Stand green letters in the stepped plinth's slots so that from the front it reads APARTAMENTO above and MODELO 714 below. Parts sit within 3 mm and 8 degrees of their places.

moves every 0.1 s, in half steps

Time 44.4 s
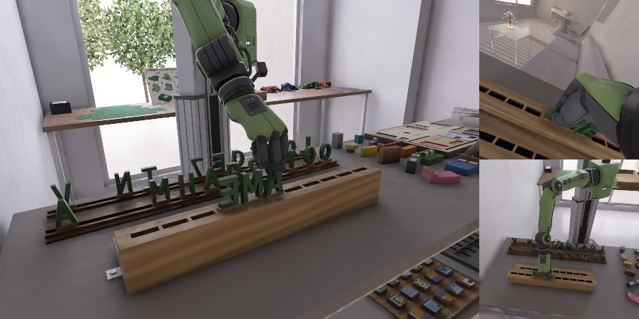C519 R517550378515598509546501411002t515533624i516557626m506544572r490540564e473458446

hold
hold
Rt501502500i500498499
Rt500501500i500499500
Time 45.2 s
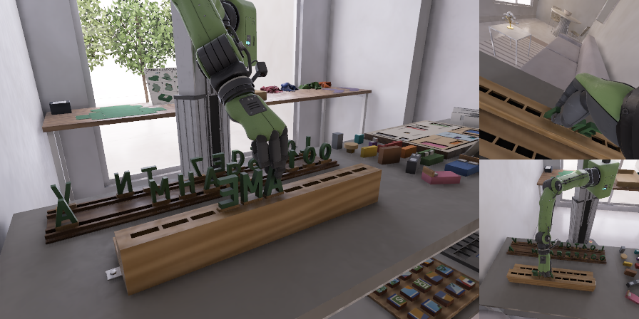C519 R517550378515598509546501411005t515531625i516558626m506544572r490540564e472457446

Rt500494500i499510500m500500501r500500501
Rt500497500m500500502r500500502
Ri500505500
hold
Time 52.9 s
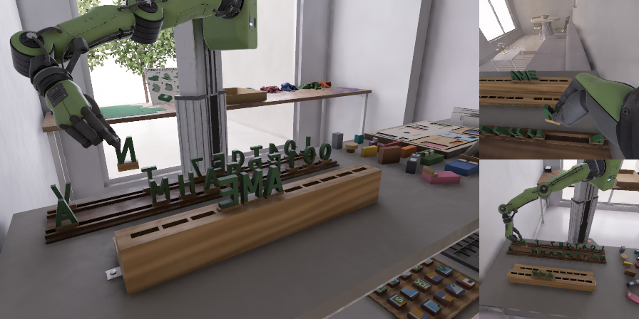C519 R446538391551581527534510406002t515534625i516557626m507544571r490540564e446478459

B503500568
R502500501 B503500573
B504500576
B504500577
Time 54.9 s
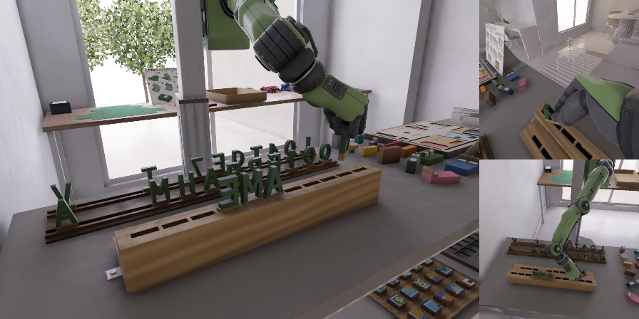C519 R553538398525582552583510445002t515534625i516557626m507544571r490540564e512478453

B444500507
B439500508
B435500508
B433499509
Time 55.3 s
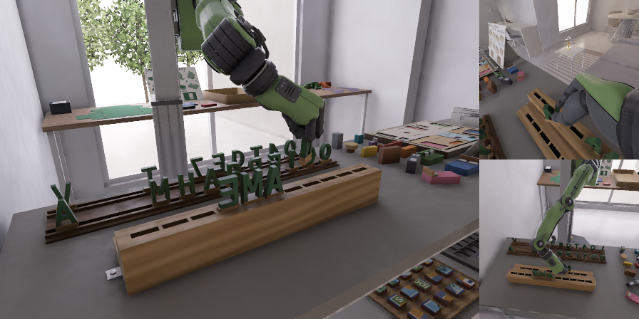C519 R534538394524582553584510447002t515534625i516557626m507544571r490540564e489478447

B431499509
B431500507
B433500506
B436500508
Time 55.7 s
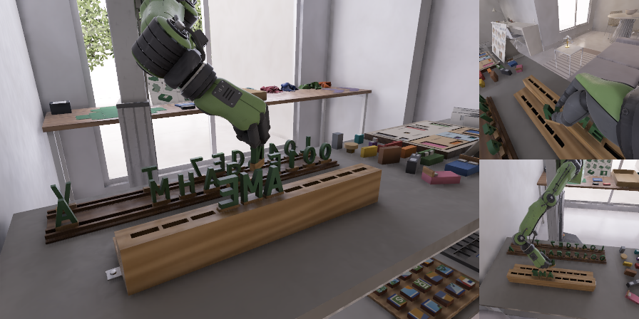C519 R506538386523582553585510449002t515534625i516557626m507544571r490540564e463478439

B440499509
B445499507
B452500505
B459500503
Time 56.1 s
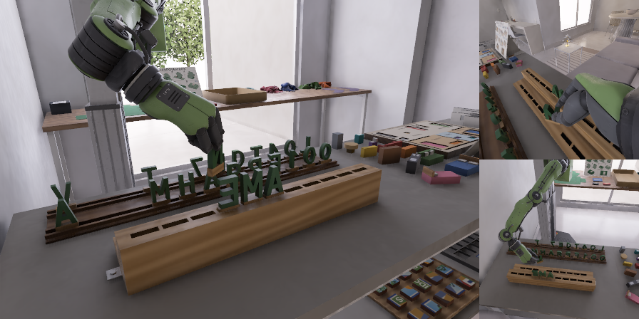C519 R487538381522582554586510451002t515534625i516557626m507544571r490540564e442478433

B467500504
B476500504
B486500502
hold
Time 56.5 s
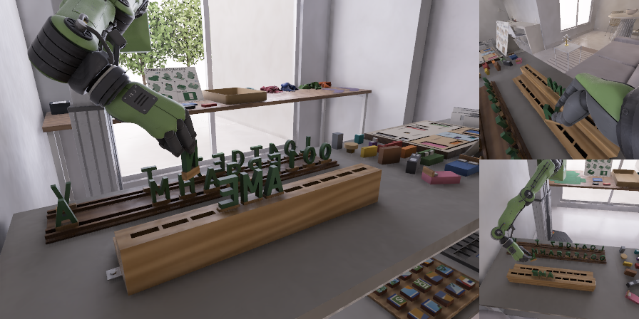C519 R478538378521582554587510451002t515534625i516557626m507544571r490540564e433478429

hold
hold
hold
hold
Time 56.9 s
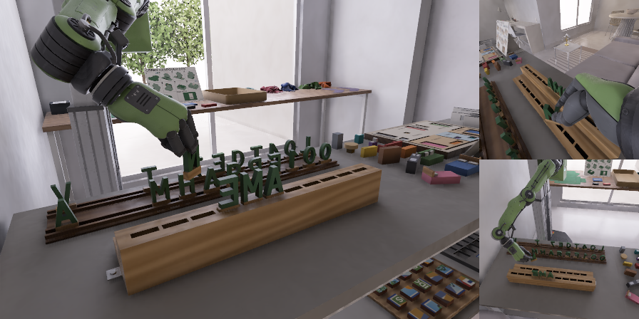C519 R478538378521582554587510452002t515534625i516557626m507544571r490540564e433478429

R497498500
R502488501e500488500
R502474501e500474500
R500466500e500466500
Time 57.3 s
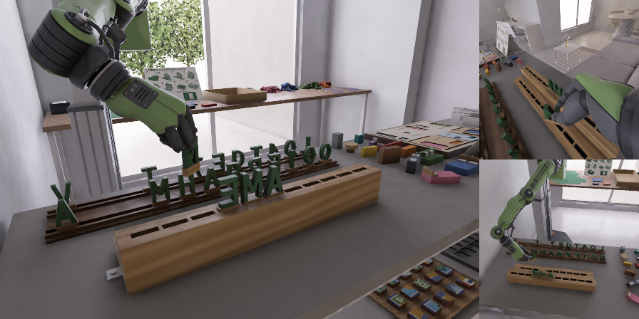C519 R478536378521582554587510452002t515534625i516557626m507544571r490540564e433475429

R499474502e500474500
R499488502e500488500
hold
hold
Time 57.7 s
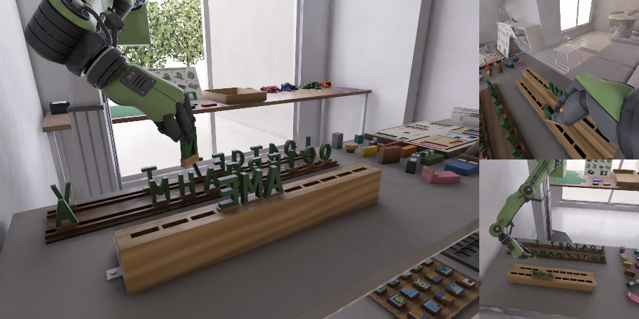C519 R478532378521582554587510452002t515534625i516557626m507544571r490540564e433472429

R502500501
R502498501
R501500498500504500500
R501512481496514502500
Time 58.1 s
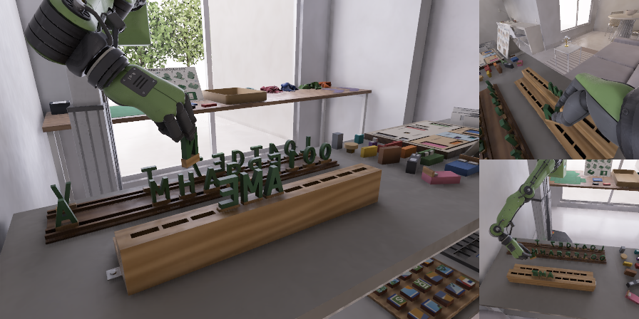C519 R478532378521582554587510451002t515534625i516557626m507544571r490540564e433472429

R502522467495526504500
R504526461495532504500
R504526461493534502500
R506524462494534501500
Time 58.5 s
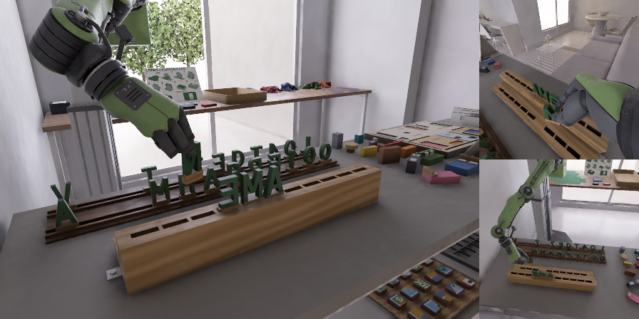C519 R480537370530584545573510433002t515534625i516557626m507544571r490540564e432473430

R506524465494532501500
R508522466496532499500
R508520469495530496500
R511516475495526496500
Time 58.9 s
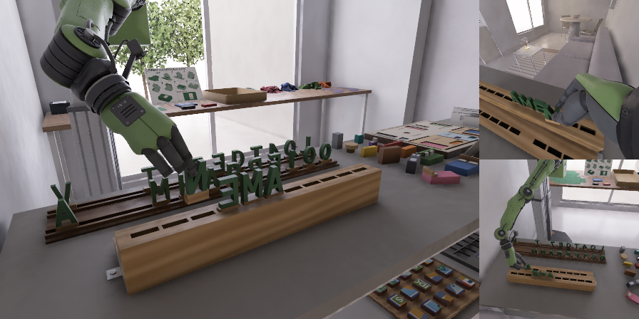C519 R481542363539585536558507419002t515534625i516557626m507544571r490540564e431475430

R510512483498520496500
R506506492
hold
R500500500499500502500
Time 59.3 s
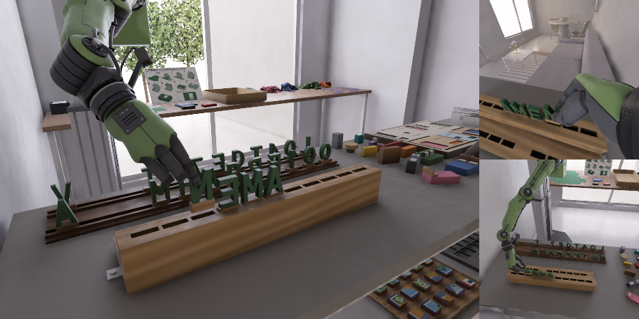C519 R483544359545584529548505412002t515534625i516557626m507544571r490540564e431476430

hold
R500498500500500500500
hold
hold
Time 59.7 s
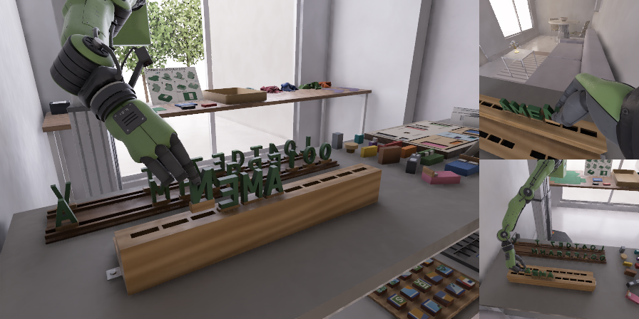C519 R483544359545585529548505412002t515534625i516557626m507544571r490540564e431475430

hold
R500504500
R500516500e500518500
R500528500e500528500
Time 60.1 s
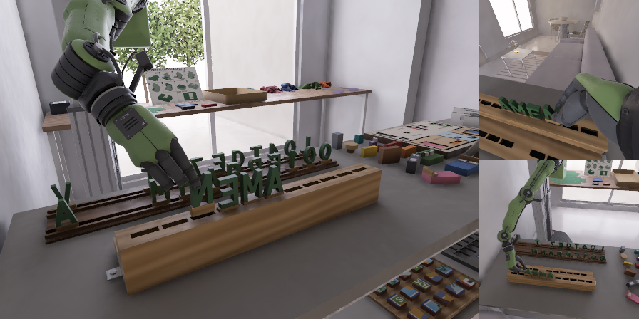C519 R483547359545585529548505412002t515534625i516557626m507544571r490540564e431477430

R500528500e500528500
R500516500
hold
hold
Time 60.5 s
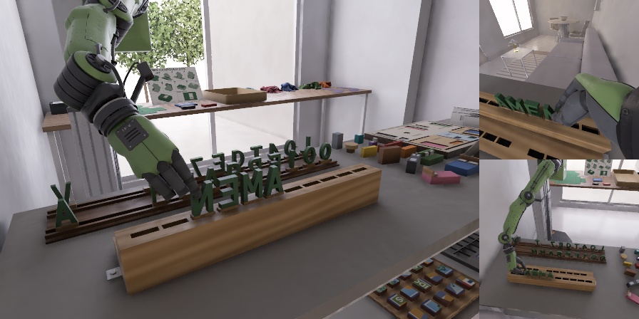C519 R483550359545585529548505412002t515534625i516557626m507544571r490540564e431481430

hold
hold
Rt501503499i500497499
Rt500501500i500499500
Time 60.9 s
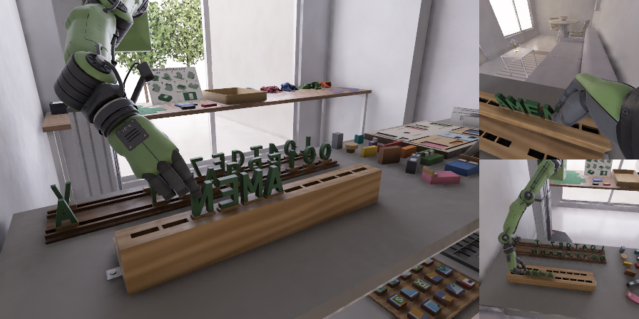C519 R483550359545585529548505412002t515534625i516557626m507544571r490540564e431481430

Rt500499500i500501500
Rt500498500i500502500
Rt500497500i500503500
Rt500496500i499504500
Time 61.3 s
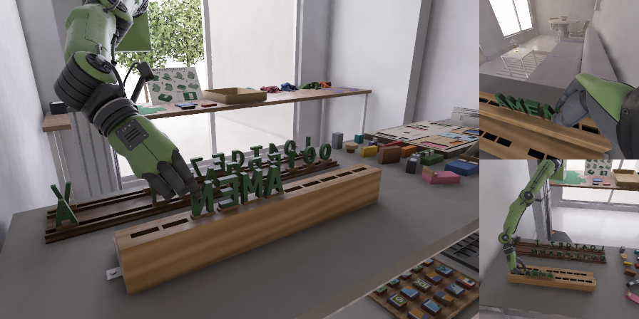C519 R483550359545585529548505412006t515531625i516560626m507544571r490540564e431481430

Rt500492500i499510500m500500501r500500501
Rt500495500i499508500m500500502r500500502
hold
Rm500500502
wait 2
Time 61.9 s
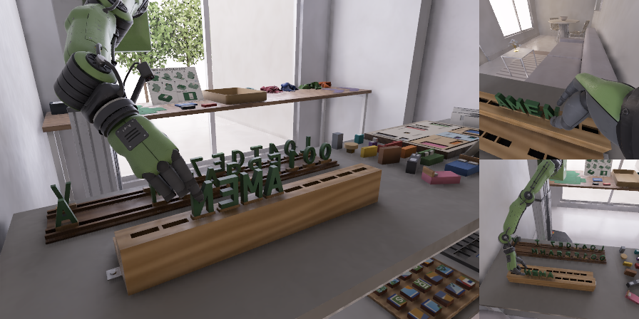C519 R483550359545585529548505412016t515525625i515568625m507544574r490540565e431481430

Ri500500499
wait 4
R500494500
R500478500e500482500
R500460500e500464500
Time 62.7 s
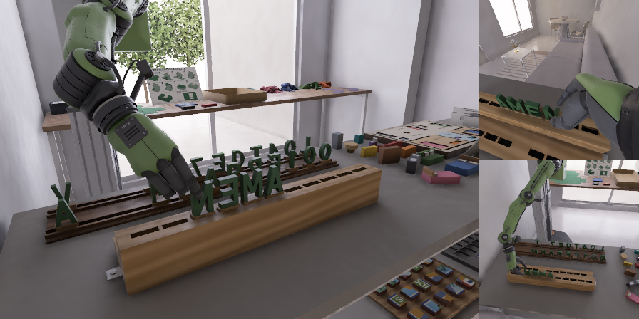C519 R483548359545584529548505412016t515525625i515568625m507544574r490540565e431479430

R500450503e500454500
R499450504e500454500
R500454503e500456500
R499466502e499460502
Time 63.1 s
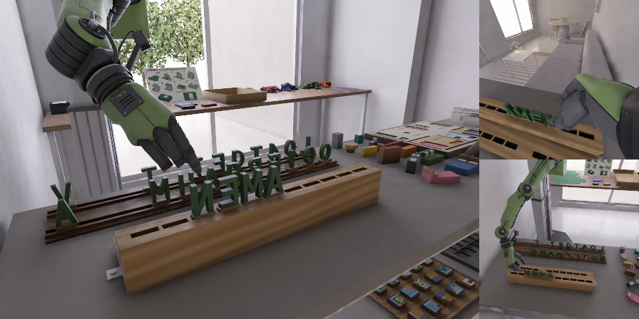C519 R483537359545584530548505412016t515525625i515568625m507544574r490540565e431469430

R499482502e499478502
hold
hold
hold
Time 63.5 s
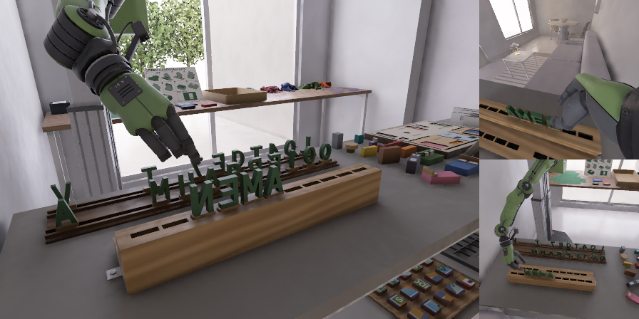C519 R483535359545585529548505412016t515525625i515568625m507544574r490540565e431466430

hold
R523508527507496500500
R545520553515492503500
R558526570519492504500
